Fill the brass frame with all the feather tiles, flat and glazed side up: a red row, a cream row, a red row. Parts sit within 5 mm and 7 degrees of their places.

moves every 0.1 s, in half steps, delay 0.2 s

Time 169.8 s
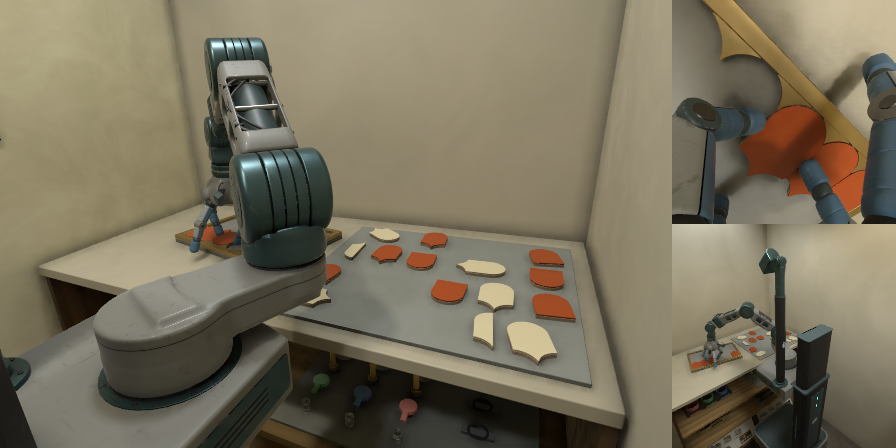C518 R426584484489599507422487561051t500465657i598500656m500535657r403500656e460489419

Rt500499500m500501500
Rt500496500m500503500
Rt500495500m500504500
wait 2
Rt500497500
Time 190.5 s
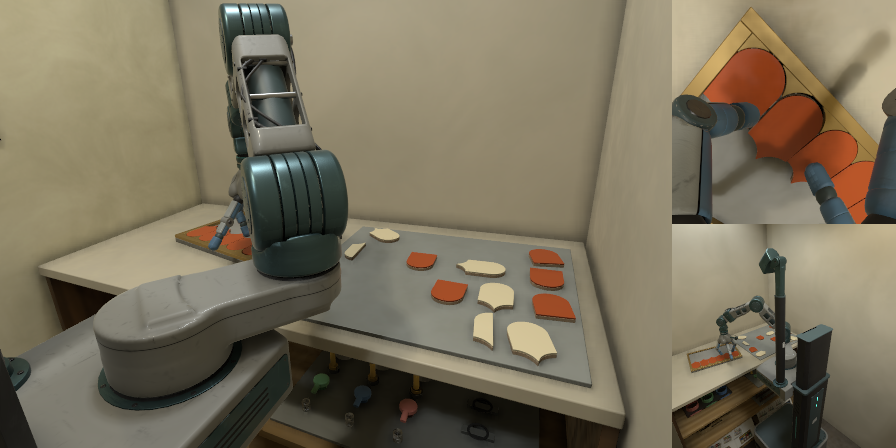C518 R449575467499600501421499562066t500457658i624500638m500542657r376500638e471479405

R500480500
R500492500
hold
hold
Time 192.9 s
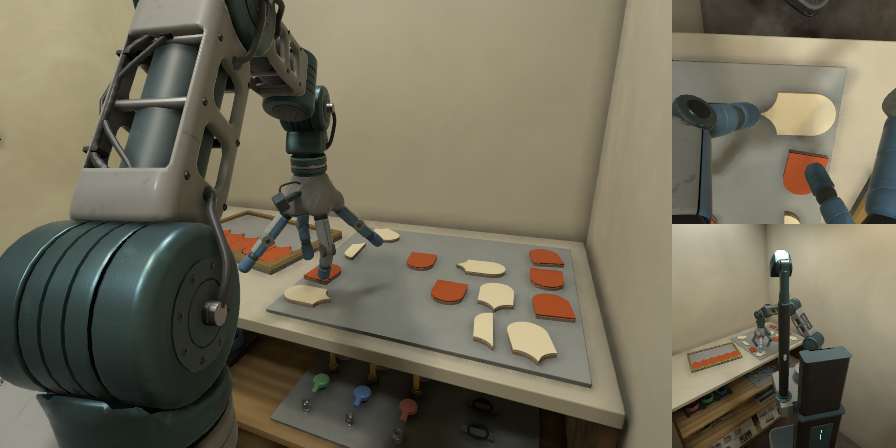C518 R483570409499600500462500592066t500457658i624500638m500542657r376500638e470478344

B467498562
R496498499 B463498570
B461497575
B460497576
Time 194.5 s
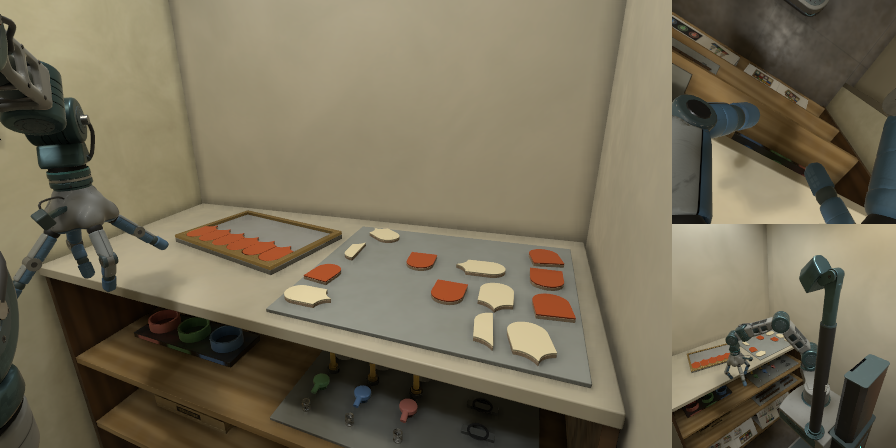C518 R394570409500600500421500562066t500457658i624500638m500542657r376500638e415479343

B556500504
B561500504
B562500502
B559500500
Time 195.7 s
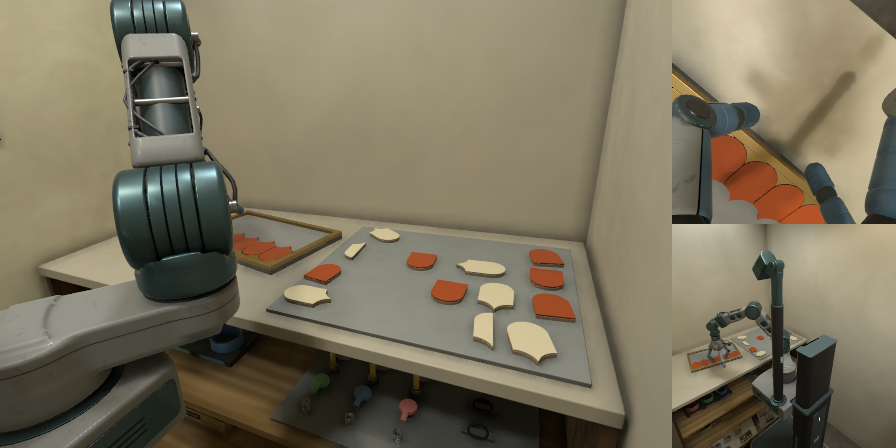C518 R416570457500600500421500561066t500457658i624500638m500542657r376500638e438479394

B503500498
B504500498
B504500499
B505500499
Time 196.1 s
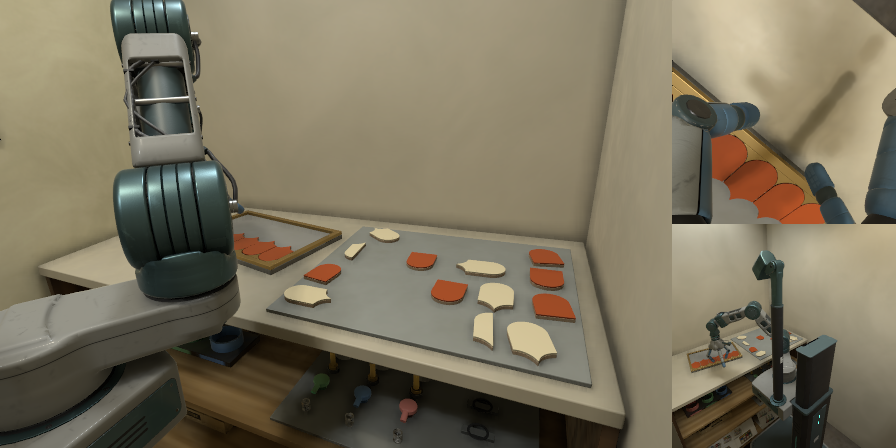C518 R417570458500600500421500561066t500457658i624500638m500542657r376500638e439479395

B506500500
B507500500
B507500500
B508500500
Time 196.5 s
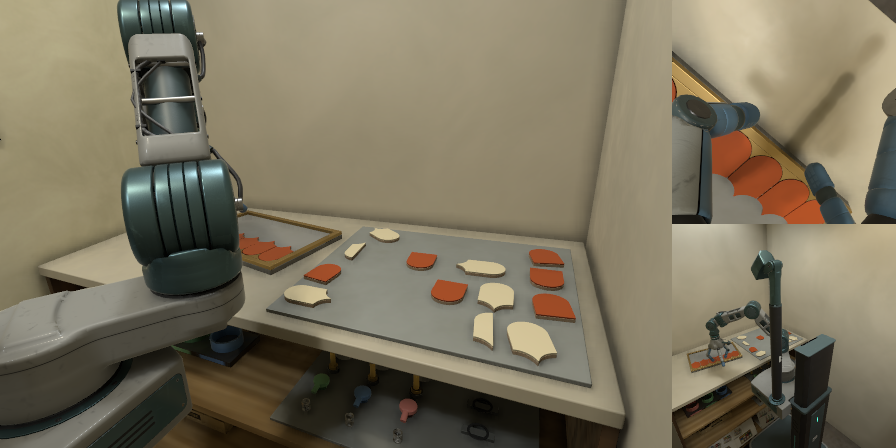C518 R418570461500600500421500561066t500457658i624500638m500542657r376500638e440479397

B509500501
B509500501
B509500500
B510500500
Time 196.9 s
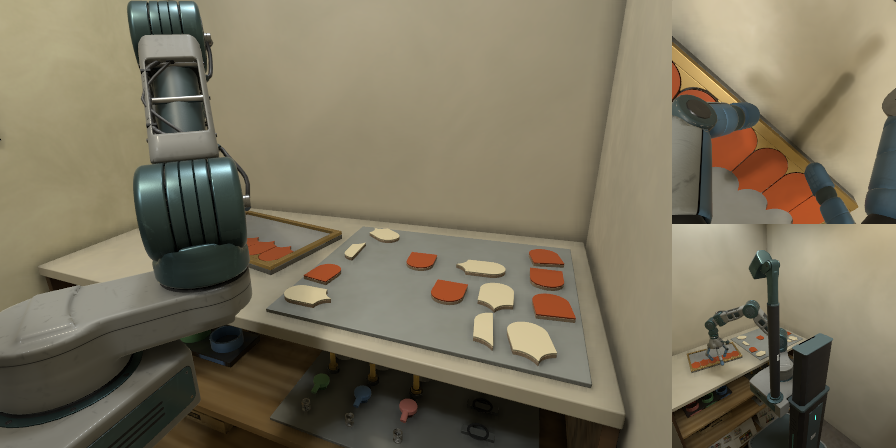C518 R420570465500600500421500561066t500457658i624500638m500542657r376500638e442479401

B511500500
B511500500
B510500500
B510500500
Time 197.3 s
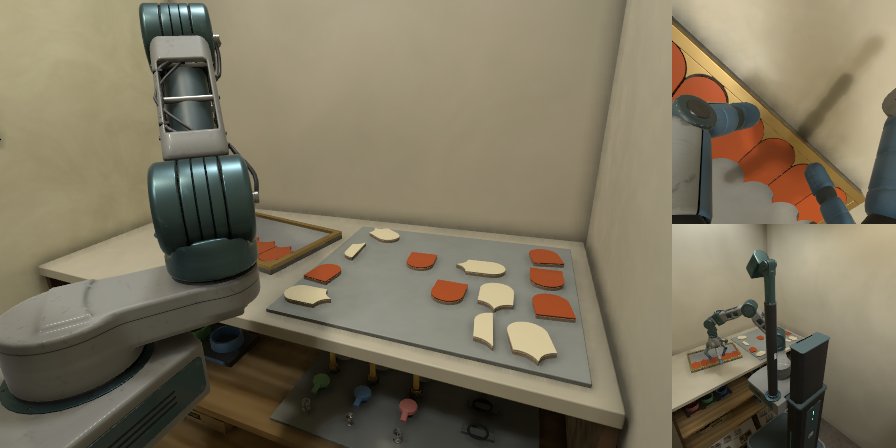C518 R422570468500600500421500561066t500457658i624500638m500542657r376500638e444479405

B510500500
B510500500
B510500500
B510500500
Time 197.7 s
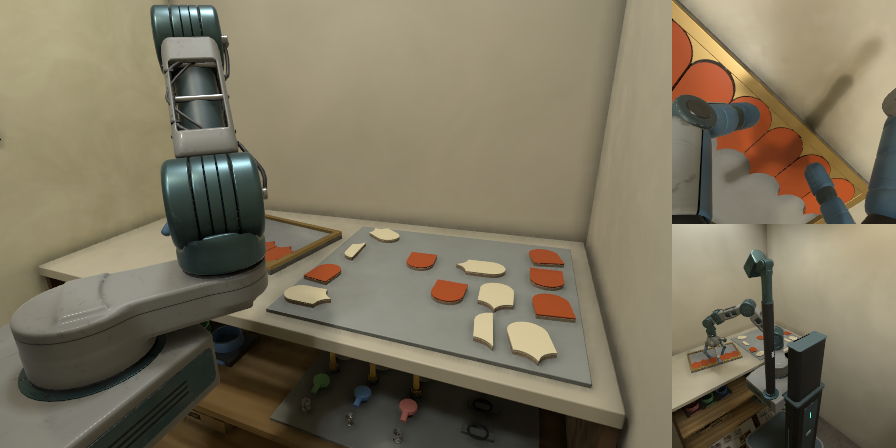C518 R424570473500600500421500561066t500457658i624500638m500542657r376500638e446479409

B510500500
B509500500
B508500500
B508500500
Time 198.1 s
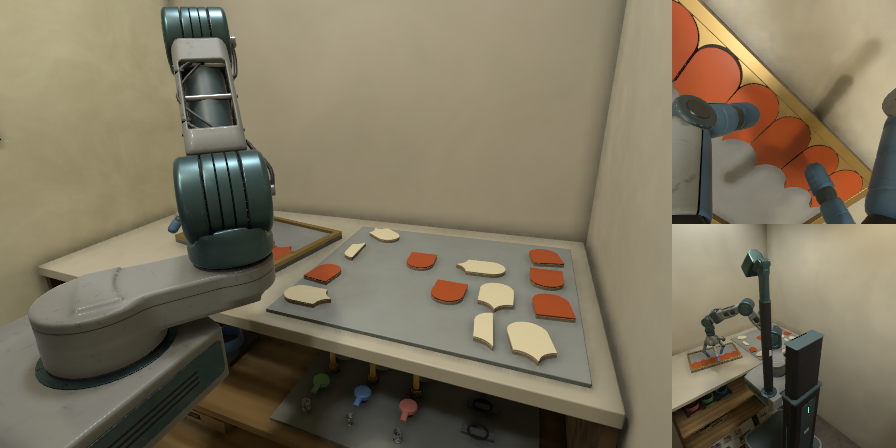C518 R426570476500600500421500561066t500457658i624500638m500542657r376500638e448479413

B507500500
B506500500
B506500500
B505500500
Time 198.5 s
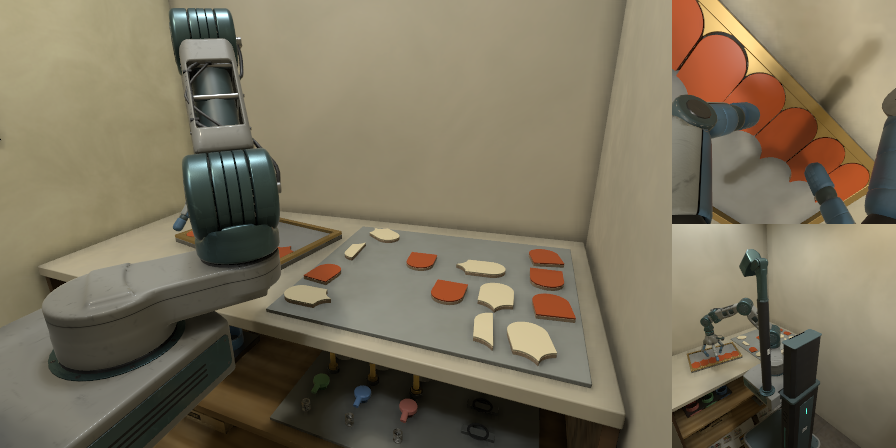C518 R427570479500600500421500561066t500457658i624500638m500542657r376500638e449479416

B504500500
B503500500
B502500500
B502500500
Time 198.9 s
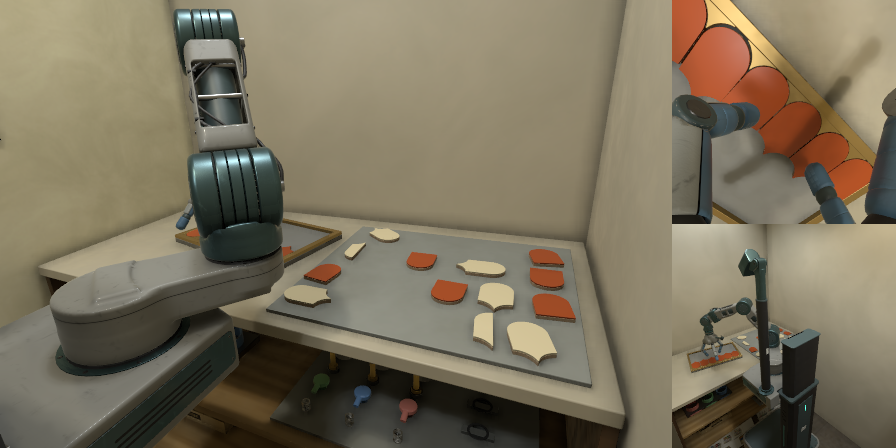C518 R428570481500600500421500561066t500457658i624500638m500542657r376500638e450479417

hold
hold
hold
hold
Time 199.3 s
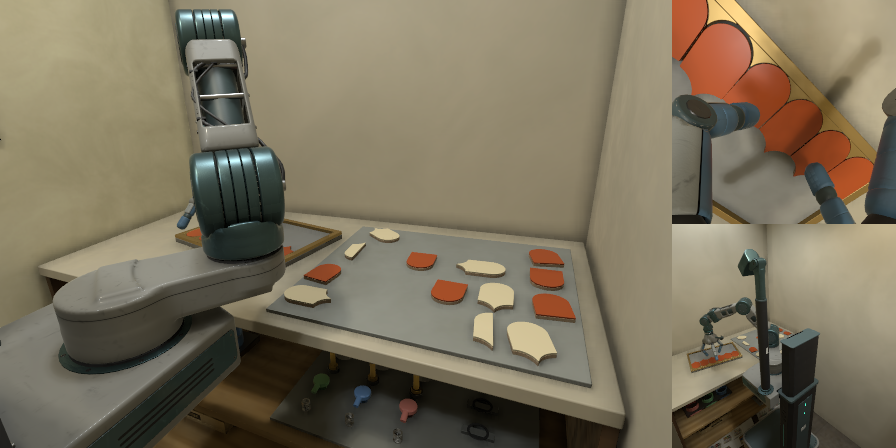C518 R428570481500600500421500561066t500457658i624500638m500542657r376500638e450479418

hold
hold
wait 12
R510500490t500506500m500494500
R525502478500498500500t500513500m500488500
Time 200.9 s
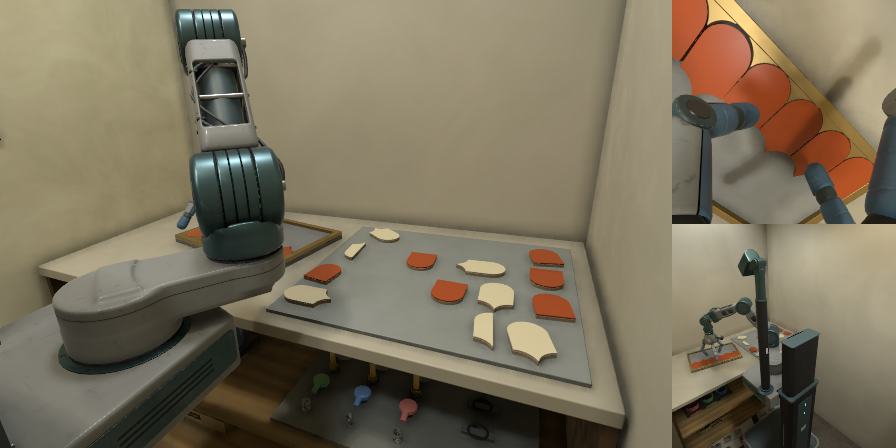C518 R428570481500600500421500561066t500457658i624500638m500542657r376500638e450479418

R549504459500496500500t500513500
R570504442500494500500t500513500m500488500
R590504426500494500500t500506500m500495500
R602506416500494500500t500504500m500495500
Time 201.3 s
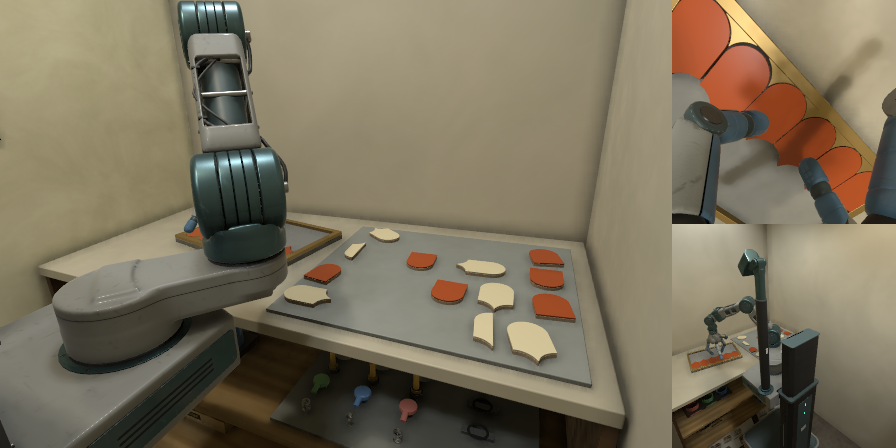C518 R438571473500600500419500559041t500471658i624500638m500531657r376500638e456476410

R605508413500492500500t500502499m500498499
R605508413498492500500t500505498i498500501m500493498r501500501
R604508414498492500500t500502499i500500499m500498499r500500499
R604508414498494500500t500504499i498500501m500494498r501500501
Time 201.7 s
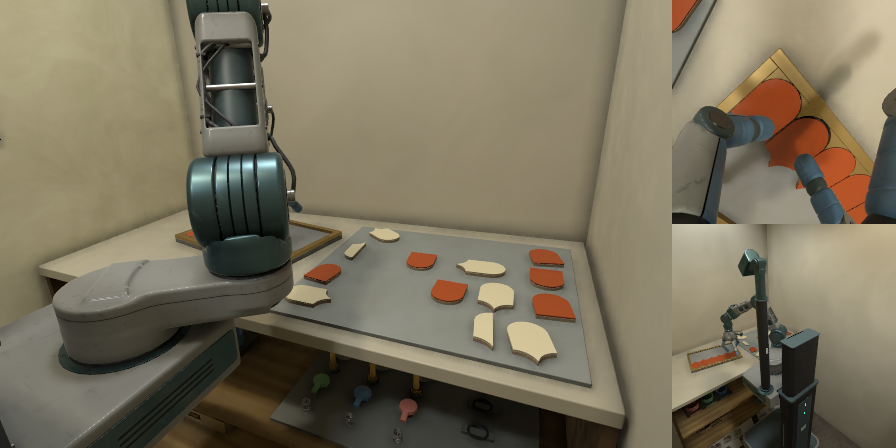C518 R460573455500600500416500554031t500476657i624500639m500526657r376500638e466470393

R605506413498494500500t500505498i495500504m500492497r505500504
R605506413500492500500t500499500i501500499m500500501r499500500
R605508413500492500500t500496501m500503502
R605508413498494498500t500495502i504500497e524502441
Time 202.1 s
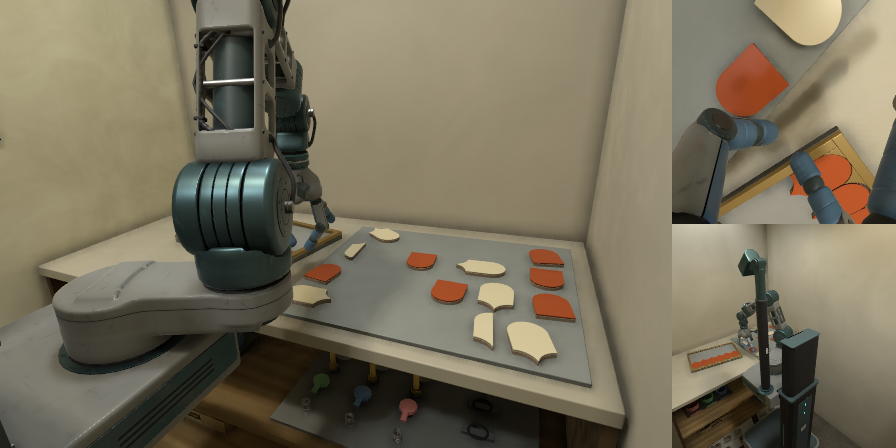C518 R482574436499600500413499550020t500481655i620500641m500519655r379500641e473467378

R602506414498494498500
R603504412500492500500t500499501i500500501
R604504414500492500500i500500501
R604502414498494498500
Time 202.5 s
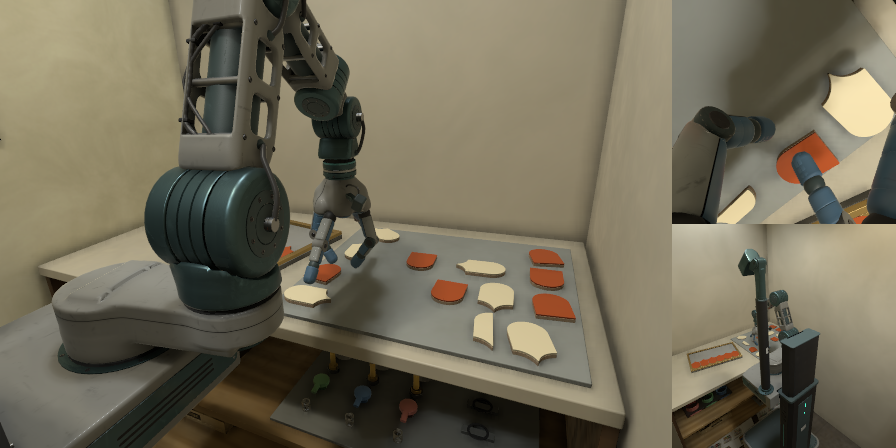C518 R504576417499600500410499544029t500476657i624500638m500524657r376500638e478467366

R605500413498494498500
R605498413500492498500
R605500413500492500500
R602500416500494498500
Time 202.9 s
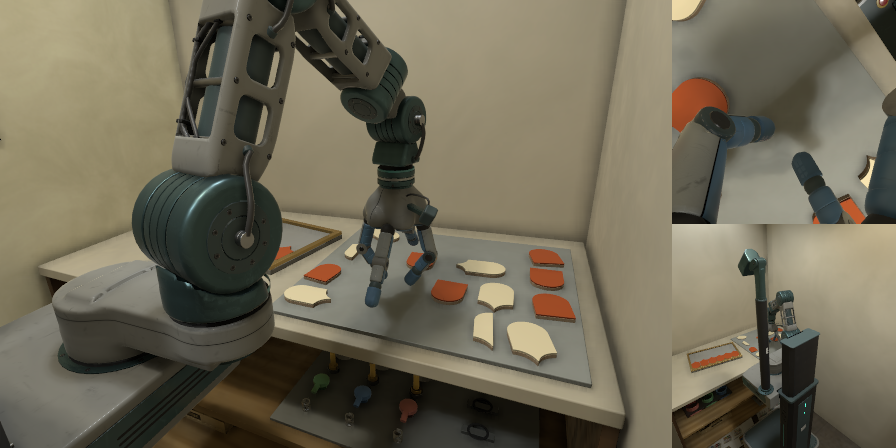C518 R527576399500600500408499539030t500475658i624500638m500524657r376500638e485469358

R592506424498494498500e541524476
R580512434498494498500
R556516452
R536518472500498498500
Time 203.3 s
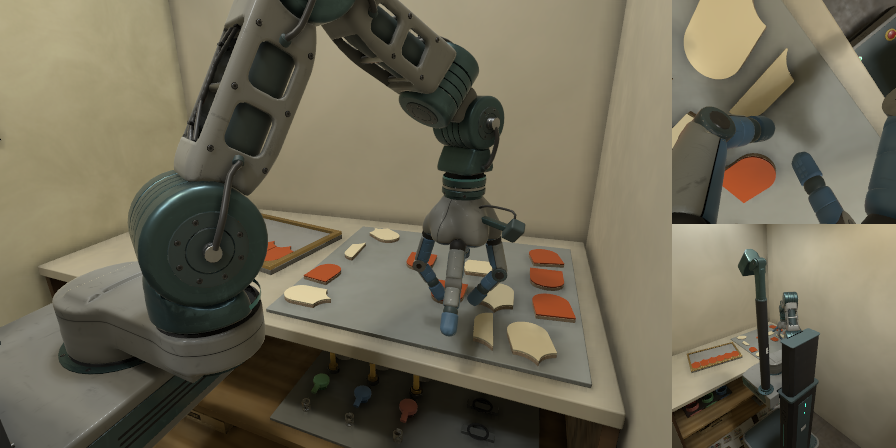C518 R547577382499600500406499534030t500475658i624500638m500524657r376500638e494473353

R516512489
hold
hold
hold
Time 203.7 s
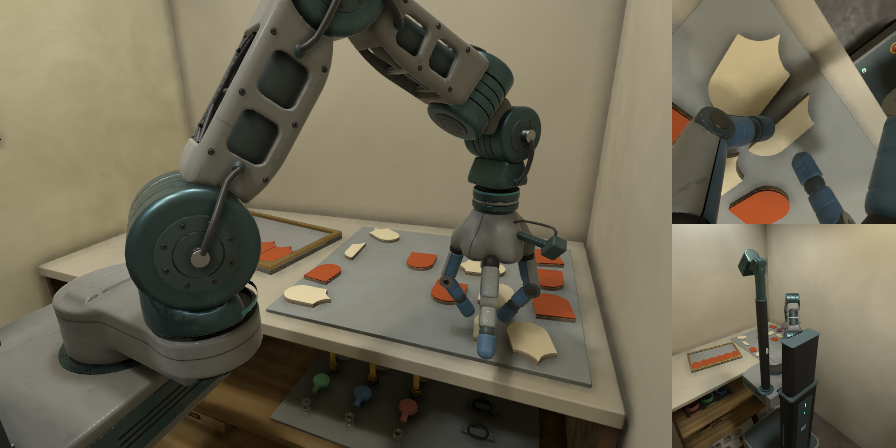C518 R552580378500600500406500533030t500475658i624500638m500524657r376500638e497475352

hold
R500514502
R498528502
R500532502
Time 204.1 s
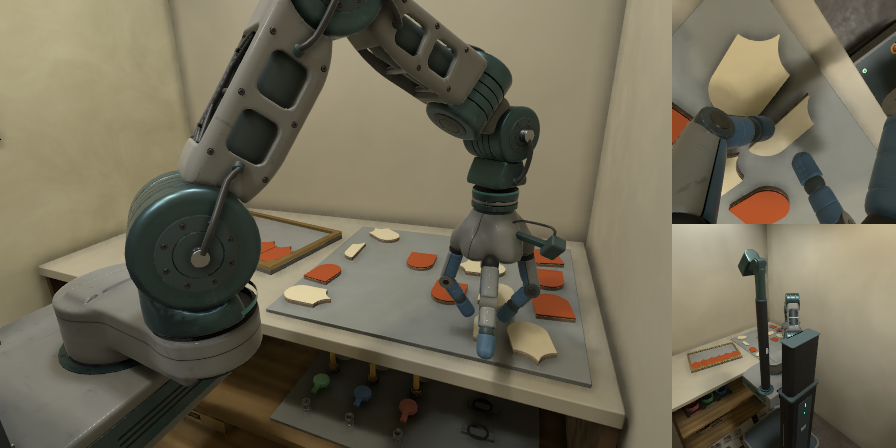C518 R552581378500600500406500534030t500475658i624500638m500524657r376500638e498475352

R500526500
R500516500
hold
hold
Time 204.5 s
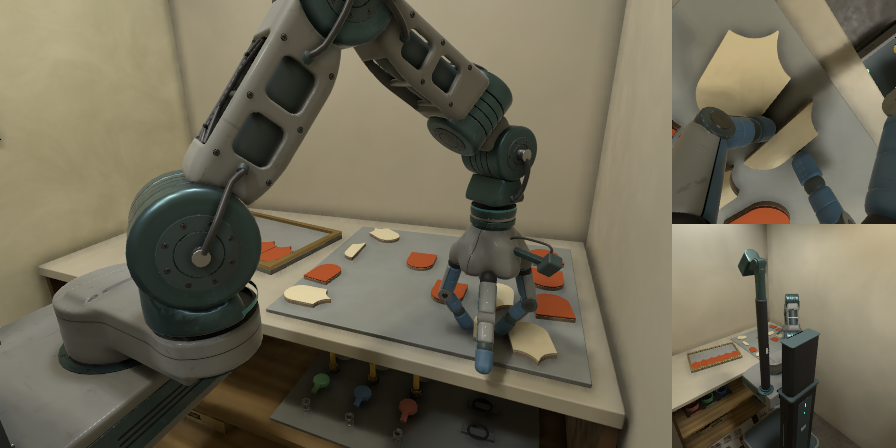C518 R552586378500600500406500534029t500476657i624500638m500524657r376500638e500477353

Rt500504500m500496500
hold
R498506500500500502500t500505500
Rt500505500m500495500
Rm500495500
Rt500503498m500496498
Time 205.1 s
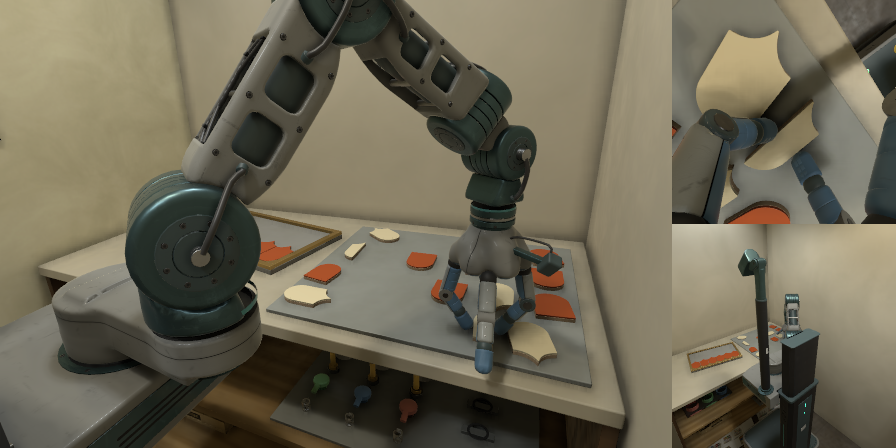C518 R552585378500600500406500534026t500479658i624500638m500524658r376500638e500477353

Rt500506497i498500502m500491496r502500502
Rt500508495i494500505m500487493r506500505
Ri493500506r507500506
Ri493500506r507500506
Rt500507497i493500505m500488495r507500505
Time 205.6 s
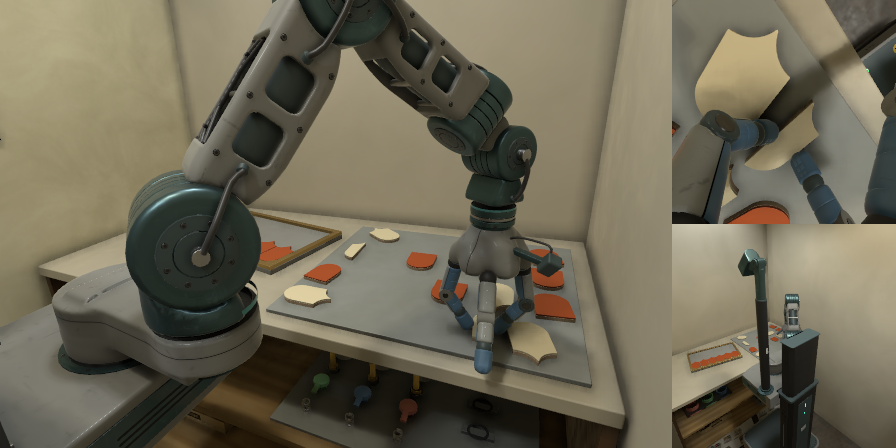C518 R551586379500600500406500534022t500480657i621500641m500522657r379500641e500477354

Ri493500505r507500505
Ri493500505r507500505
Ri493500505r507500505
Ri493500505r507500505
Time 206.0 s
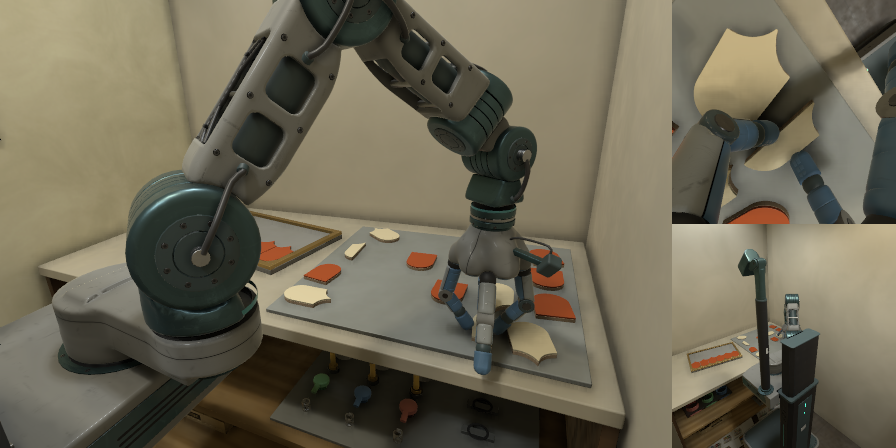C518 R551586379500600500406499534022t500481656i613500647m500522657r387500647e500477354

hold
R502496500
R502482500i501500499r501500500
R495468505498504500500
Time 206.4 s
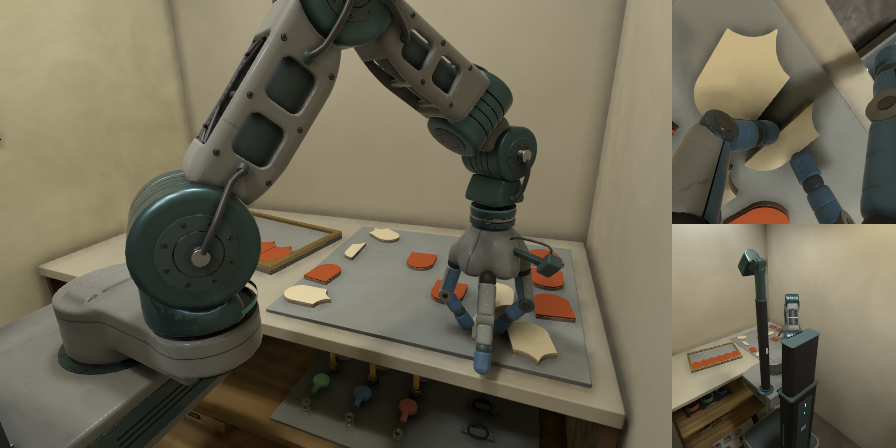C518 R552585379500600500406499534022t500481657i605500653m500522657r392500651e500477353

R485460513498510500500
R467464532500522498500i498500501r504500502
R447476553500538498500i496500502r506500503
R429488574498550498500r507500504
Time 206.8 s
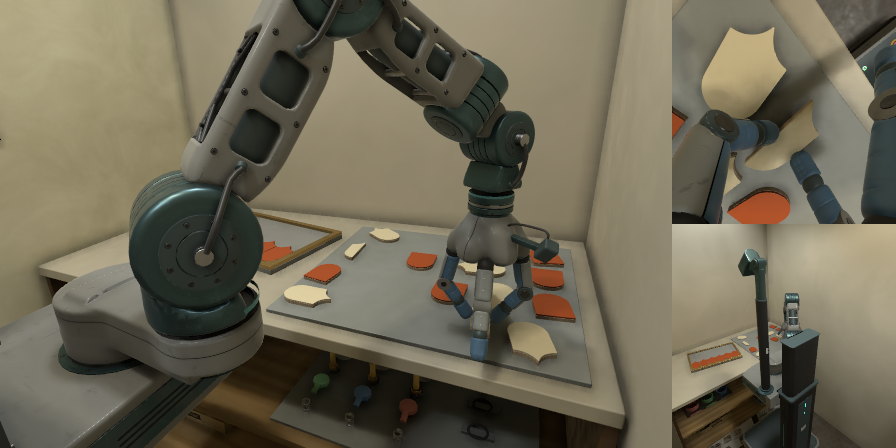C518 R548578382500600500409500542022t500480657i606500652m500522657r393500651e495473353

R418496588496558499500
R411500593496564499500i496500502r505500502
R408500594498566498500e469494543
R406500594498566498500e473498546
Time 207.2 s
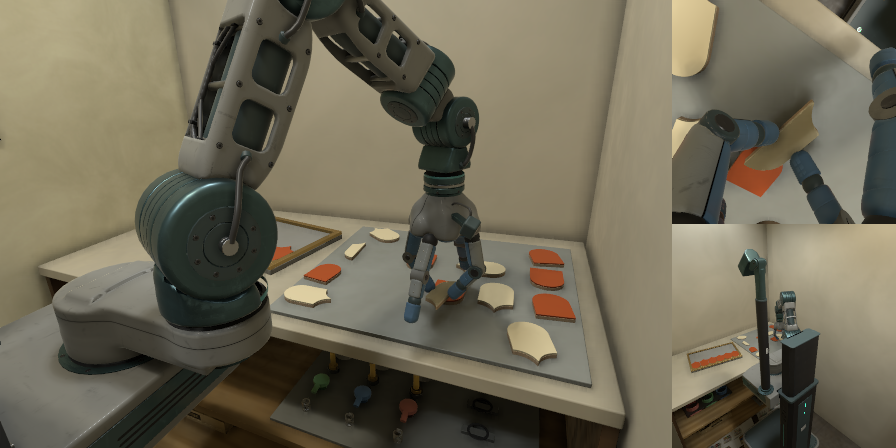C518 R531577399502600498434503575022t500480657i602500654m500522657r400500655e487469361

R406500594498566500500i497500501e477500553
R408500596498566502500
R408500594496566501500
R409500592496568501500
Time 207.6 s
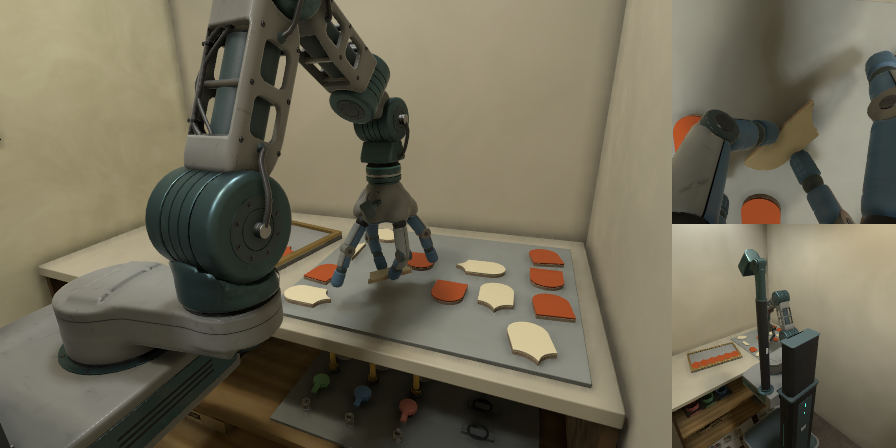C518 R511577420502600495477505597022t500480657i599500655m500522657r403500656e481469372

R410500594498568502500
R410500594498566502500
R408500594498566502500
R408500594497566504500
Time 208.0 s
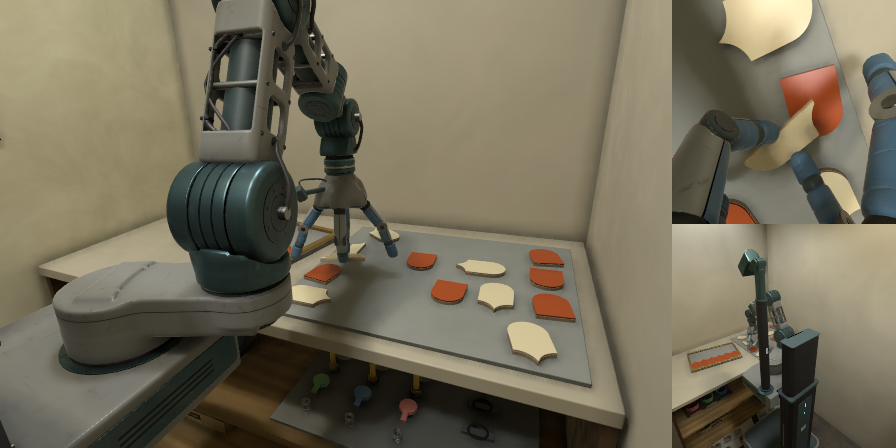C518 R494577437499600492521508597022t500480657i598500655m500522657r403500656e477470388

R408500594497566504500e480520571
R411500593499566504500
R411500593499566504500
R410500594499566504500
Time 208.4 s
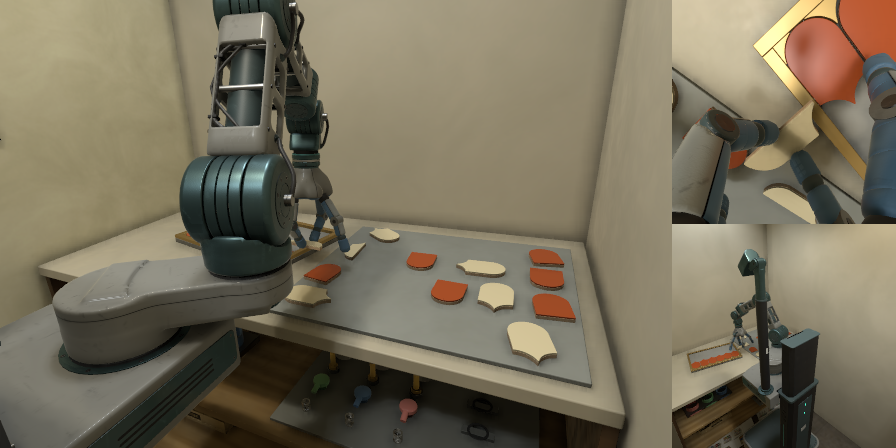C518 R474577457494599491564511576022t500481657i598500655m500522657r403500656e472474404

R408500594499566504500
R409500592501568504500
R411500593501568504500
R410500594501566504500
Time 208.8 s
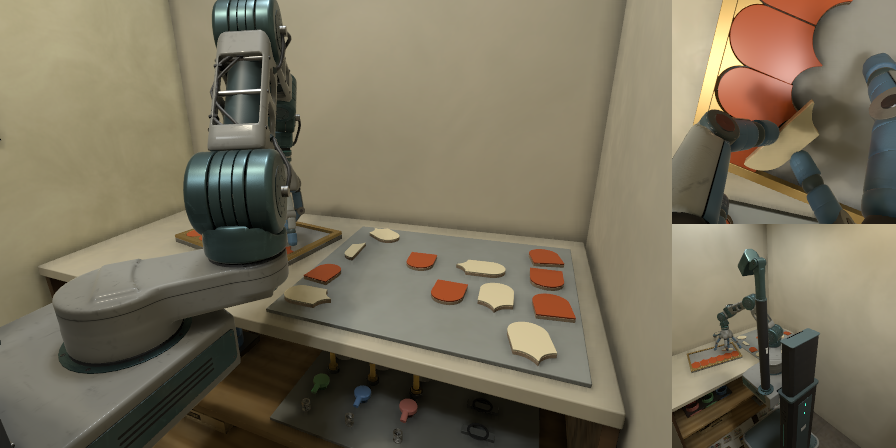C518 R454577477488599494592513536022t500481657i598500655m500522657r403500656e464478420

R410500594501566504500e453528564
R408500594503566505500e450530559
R409500592504566503500e444532556
R414502587504564503500
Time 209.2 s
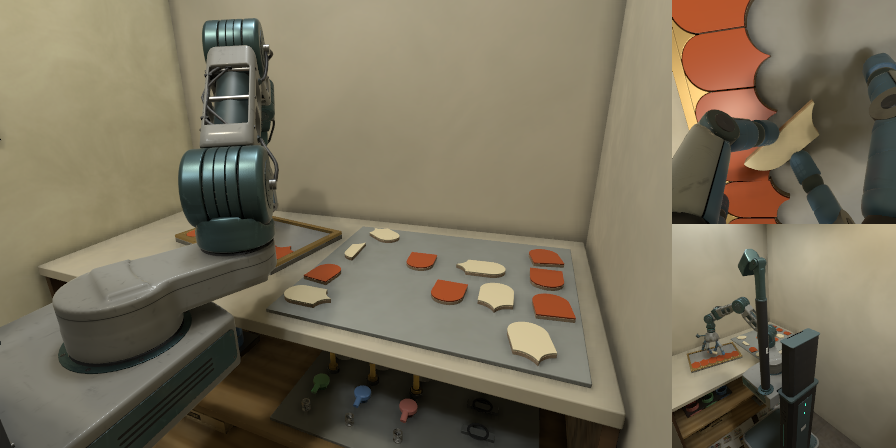C518 R435577497484599500598516488022t500481657i598500655m500522657r403500656e454484434

R423506579504558503500
R443512564504544503500
R463516544504530503500
R481514523504516501500
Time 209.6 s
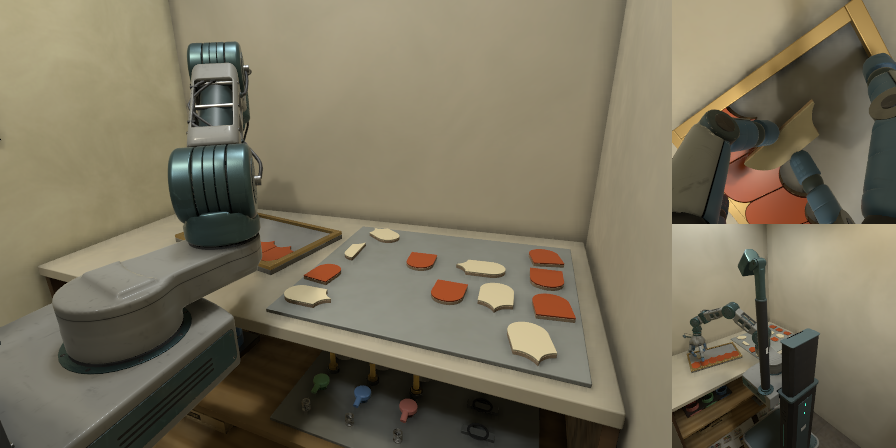C518 R417578515484598508583518448022t500481657i598500655m500522657r403500656e442490445

R494506509502506500500
hold
R502500500502500500500
hold
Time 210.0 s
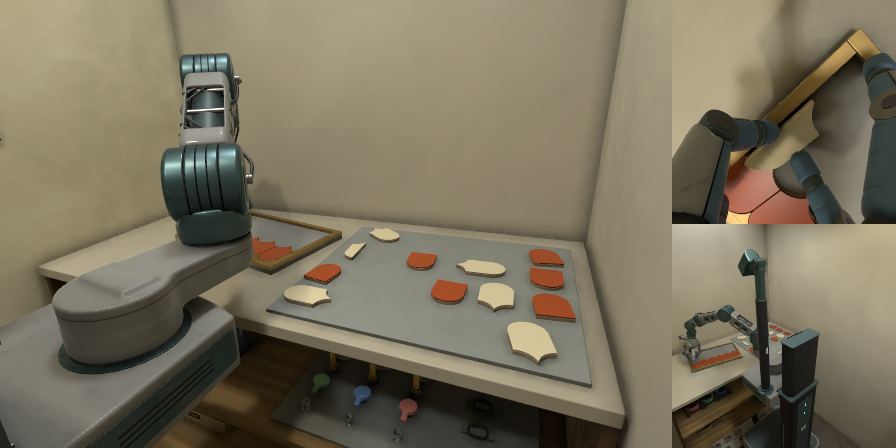C518 R413580520485598511577519439022t500481657i598500655m500522657r403500656e439492447

hold
R504502501502500500500
R506504501
R504510501502500502500
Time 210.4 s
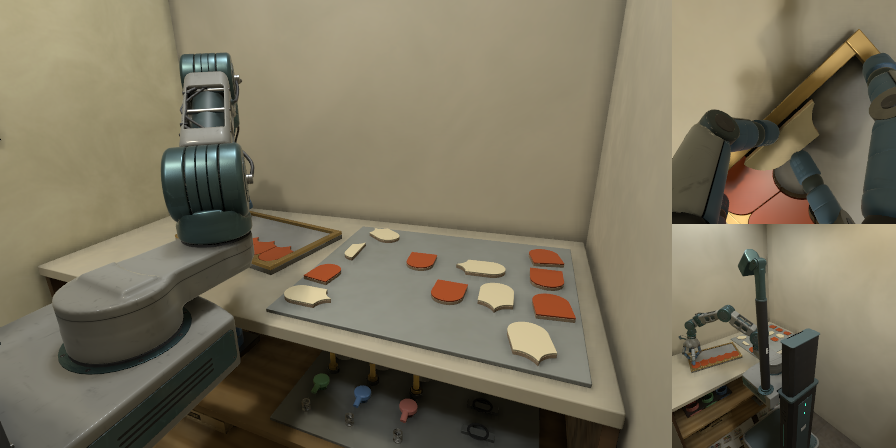C518 R413580520485598512577520440022t500481657i598500655m500522657r403500656e440492446

R500516500
R500514500
R498508498
R493504495
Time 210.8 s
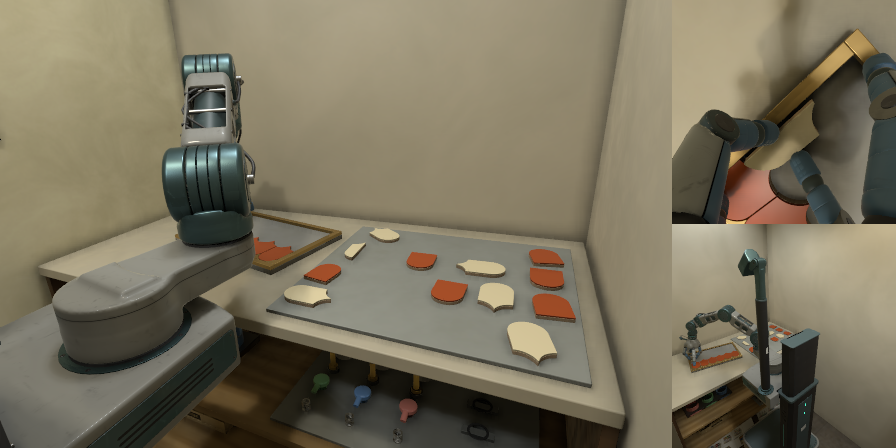C518 R413583520484598513577521440022t500481657i598500655m500522657r403500656e440493447

R486500489
R488500489
hold
hold
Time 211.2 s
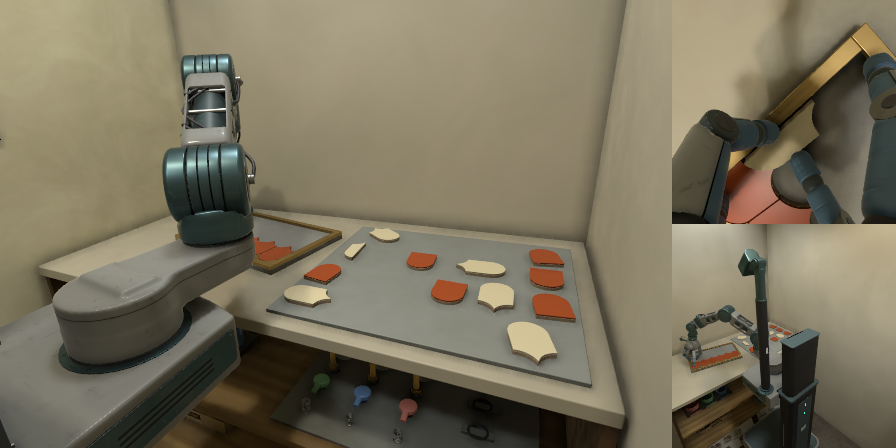C518 R411583518483598513577521440022t500481657i598500655m500522657r403500656e439492446

hold
Rt500503499m500494497
Rt500499500m500501500
Rt500498500m500502500
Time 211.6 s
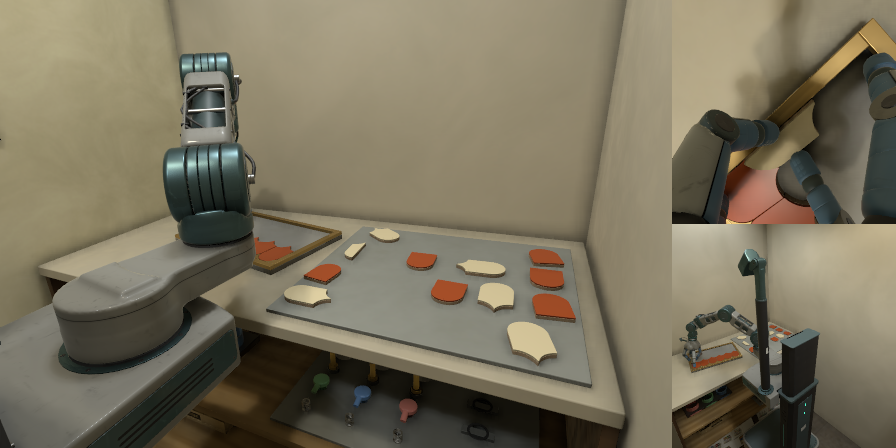C518 R411583518483598513577521440022t500480657i598500655m500522657r403500656e439492446

Rt500496500m500504500
Rt500496500m500504500
Rt500496500i502500499r498500499
hold
